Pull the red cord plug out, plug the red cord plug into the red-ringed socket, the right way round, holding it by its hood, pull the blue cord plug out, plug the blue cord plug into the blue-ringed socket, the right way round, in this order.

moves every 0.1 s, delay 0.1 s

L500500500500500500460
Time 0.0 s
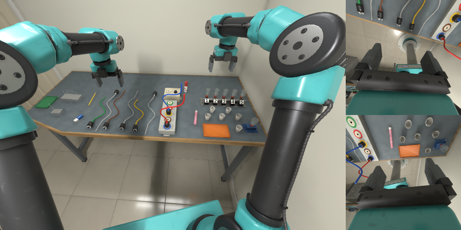C546 R557592416500600500600500506094 L424599391500600500600500505094

L506506498501501500460
L514514496503502500460
L523523493506503500465
L529531491507504500500
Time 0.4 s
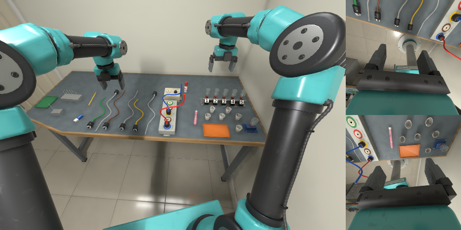C546 R557592416500600500600500506094 L428603390500600503600500503070

L534535489508505500500
L534535489508505500500
L535535489508504499500
L534535490508504499500
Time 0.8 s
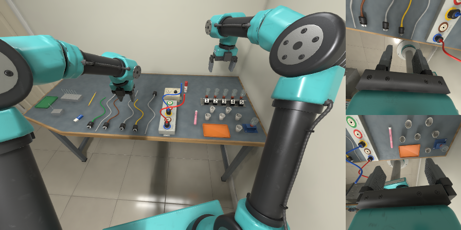C546 R557592416500600500600500506094 L443618385500599514600500496048

L534535489508505499500
L534535489507505499500
L534536490507505499500
L533534491507505499500
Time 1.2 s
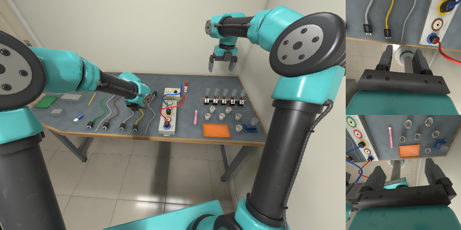C546 R557592416500600500600500506094 L457633381502597525599500490048

L530530491507505499500
L526527492506505498500
L523524493505505498500
L521522494504504499500
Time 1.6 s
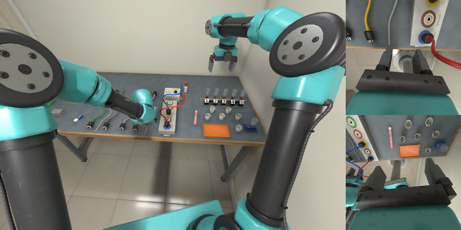C546 R557592416500600500600500506094 L470646378506594534598500482048

L522523494504504499500
L522522495504505498500
L522522495504505498500
L520520496504505499500
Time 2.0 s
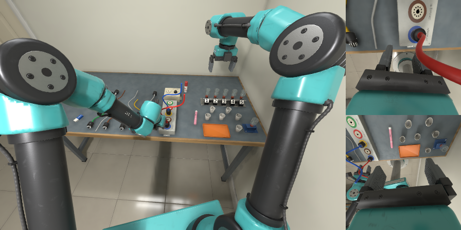C546 R557592416500600500600500506094 L480656375510592539597500476048

L517517497504504499500
L510511499
L502503501501501499500
L500500501
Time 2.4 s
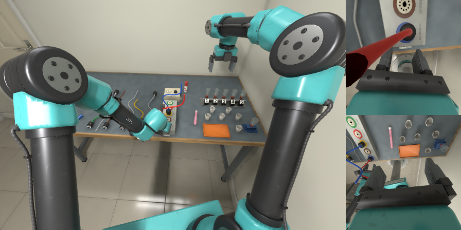C546 R557592416500600500600500506094 L486662373512590542596500471048

hold
L501500502
L503501511
L507503520
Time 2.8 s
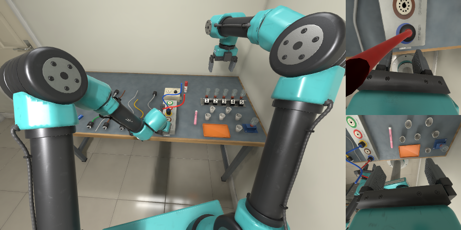C546 R557592416500600500600500506094 L486662374513590542596500471048

L508504524
L508503522
L505503517
L503502511
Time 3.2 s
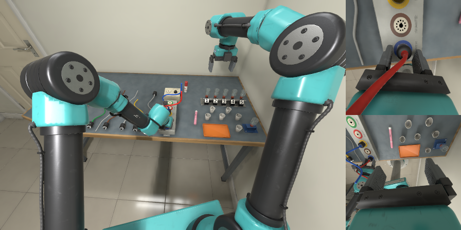C546 R557592416500600500600500506094 L489663384513590542596500471048

L502501505
L501500502
hold
L500500500500500500460
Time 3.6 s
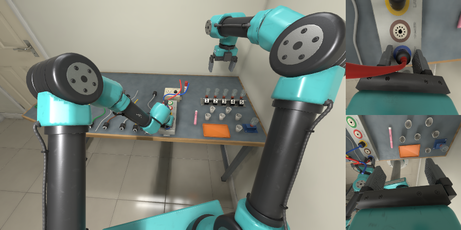C546 R557592416500600500600500506094 L490663386513590542596500471048

L500501500500500500460
L500501500500500500460
L500501500500500500462
L500500500
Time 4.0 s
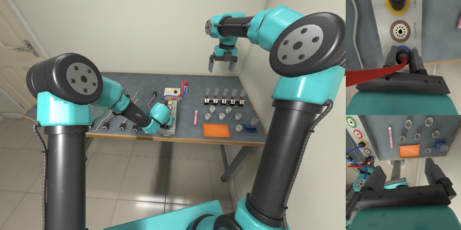C546 R557592416500600500600500506094 L490663386513590543596500471031

hold
hold
hold
hold
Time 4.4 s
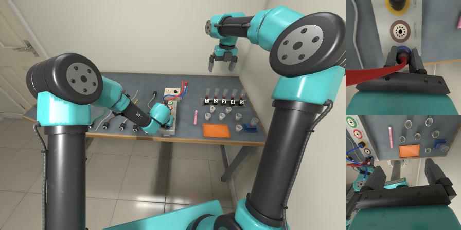C546 R557592416500600500600500506094 L490663386513590543596500471031

hold
hold
hold
hold
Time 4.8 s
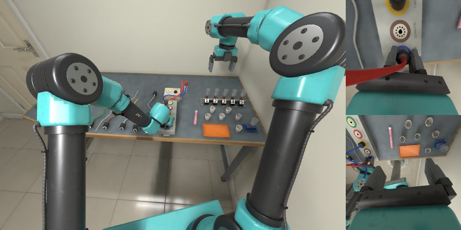C546 R557592416500600500600500506094 L490663386513590543596500471031

hold
L500497499
L500495498501500499500
L499492498
L499490498
L499489498
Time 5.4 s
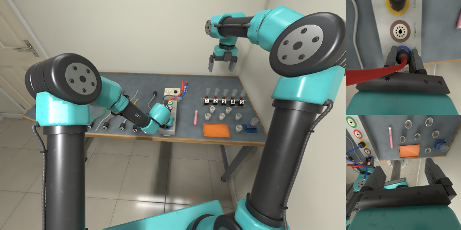C546 R557592416500600500600500506094 L490663386514589543596500471031

L500488498
L500486498
L500485499
L500489500
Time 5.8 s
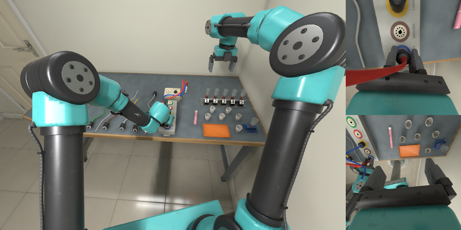C546 R557592416500600500600500506094 L490660386514589544596499471031

L501490501
L500493500
hold
L500500500
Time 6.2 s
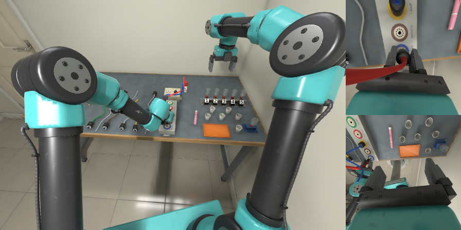C546 R557592416500600500600500506094 L490656386514589543596499471031

hold
hold
hold
hold
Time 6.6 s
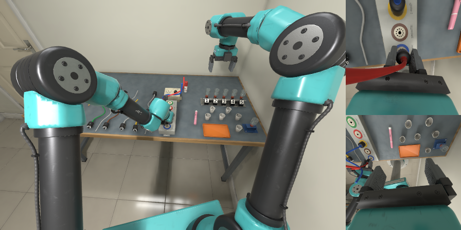C546 R557592416500600500600500506094 L490656386514589543596499471031

L499500501498501502500
L498500502495501503500
L499500501493501503500
L498500501493501503500
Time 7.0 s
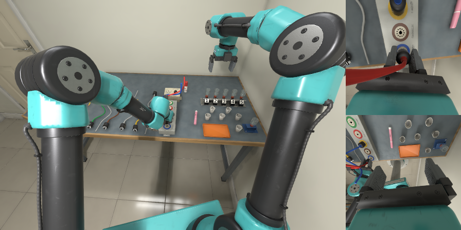C546 R557592416500600500600500506094 L489656386512591539595500470031

L498500501493502503500
L497500503492504503500
L495500506492506504500
L494500507492507504500
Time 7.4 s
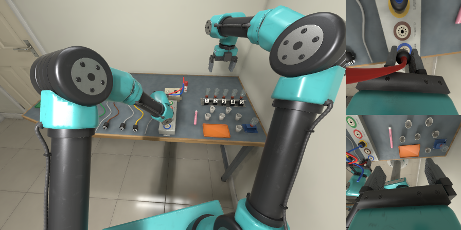C546 R557592416500600500600500506094 L488656387510596527594500465031

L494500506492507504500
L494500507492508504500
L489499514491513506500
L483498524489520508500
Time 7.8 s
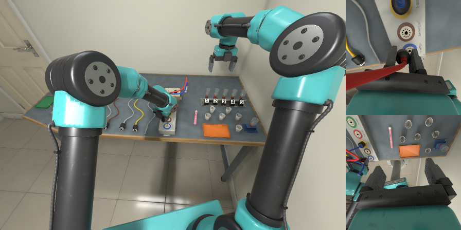C546 R557592416500600500600500506094 L485656390507599515589501454031

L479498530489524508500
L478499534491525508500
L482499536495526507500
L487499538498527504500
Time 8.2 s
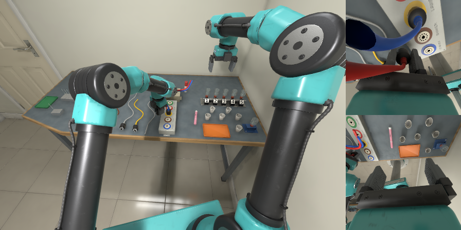C546 R557592416500600500600500506094 L476655403498600499567500425031

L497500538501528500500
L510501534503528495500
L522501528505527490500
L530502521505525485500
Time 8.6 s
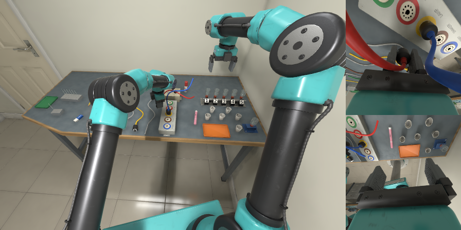C546 R557592416500600500600500506094 L477655419501600501530500405031

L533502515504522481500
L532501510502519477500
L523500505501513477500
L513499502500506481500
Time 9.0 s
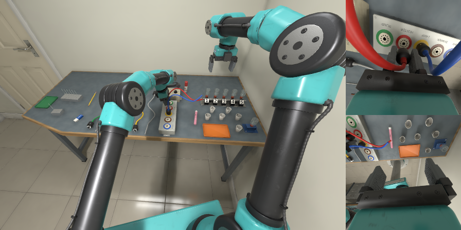C546 R557592416500600500600500506094 L490655425531595501500501400031

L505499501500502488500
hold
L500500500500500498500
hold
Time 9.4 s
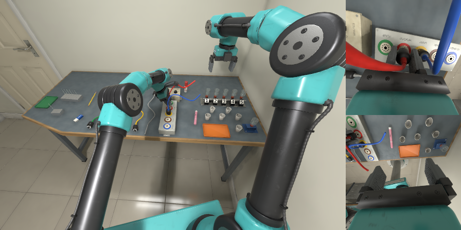C546 R557592416500600500600500506094 L493655425545589500496502400031

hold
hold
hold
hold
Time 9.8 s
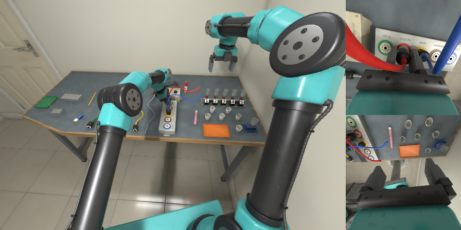C546 R557592416500600500600500506094 L493655425545589500496502400031

hold
hold
hold
hold
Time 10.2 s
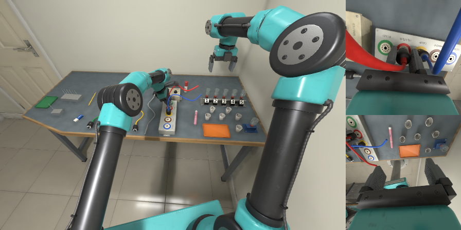C546 R557592416500600500600500506094 L493655425545589500496502400031

hold
hold
hold
hold
